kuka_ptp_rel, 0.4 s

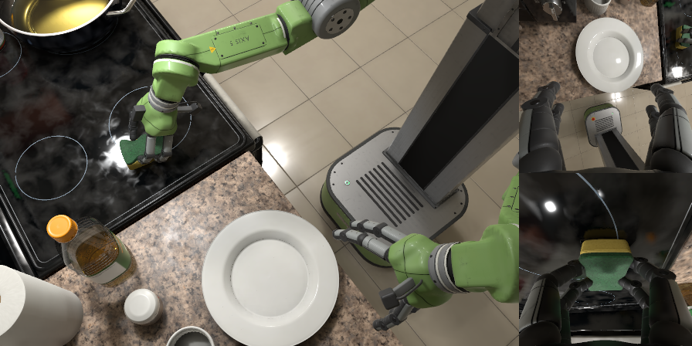R joints 9 33 20 44 155 83 69, 743 -305 35, 44 -10 -89, 20 98 -1, 44, tips 18 -29 147, 18 31 147, -18 28 147, -18 -28 147. L joints 10 1 70 55 147 145 -154, 586 192 207, 27 -35 -90, -18 -94 31, 126, tips 18 74 147, 18 -74 147, -18 -74 147, -18 74 147. Torso joints 802. Camera 797 197 877, -24 -33 -91, -81 58 0

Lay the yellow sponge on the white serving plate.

R: PTP_REL {A1 2.55, A2 -9.16, A3 5.51, A4 7.77, A5 -0.79, A6 5.23, A7 -4.69}
R: GRIP(28.6)
L: PTP_REL {A1 -0.08, A2 0.19, A3 -0.18, A4 -0.09, A5 0.06, A6 -0.12, A7 0.11}
